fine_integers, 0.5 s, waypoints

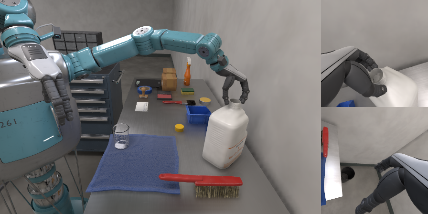R 408 41 1255, 0 0 -100, 100 0 0, 96, tips 15 -12 123, 21 106 124, 4 106 125. L 605 575 1170, 22 -13 -97, -50 -87 0, 48, tips 15 -16 124, 21 -79 125, 4 -80 125. Camera 827 -55 1456, -61 64 -47, 71 70 3
40769,4137,125496,-22218,-22207,-1,9600,1500,-1199,12308,2123,10562,12426,403,10632,12533,60494,57509,117017,29445,-7878,3829,4829,1525,-1590,12420,2119,-7860,12534,413,-7978,12511

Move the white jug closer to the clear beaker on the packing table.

40782,4118,125493,-22215,-22214,-10,9600,1500,-1198,12308,2123,10561,12426,403,10631,12534,60494,57499,117043,29403,-7888,3900,4001,1526,-2217,12426,2123,-7715,12545,414,-7900,12525
